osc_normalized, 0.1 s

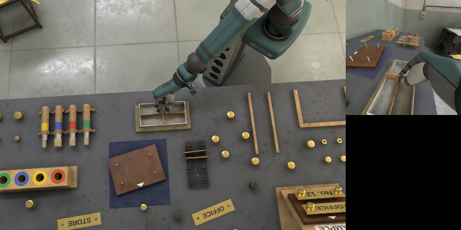R -109 -606 49, 32 -51 -80, -84 -55 2, 0, tips 15 39 124, 16 56 126, 6 44 64. Base. Camera 112 -864 1207, -15 22 -96, 81 58 1

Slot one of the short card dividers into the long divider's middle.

[-0.001, 0.000, 0.002, 0.000, 0.000, 0.000, 0.87, 0.000, -0.014, 0.001, 0.000, 0.013, 0.000, 0.000, 0.000, 0.013, 0.000, 0.000, 0.000]
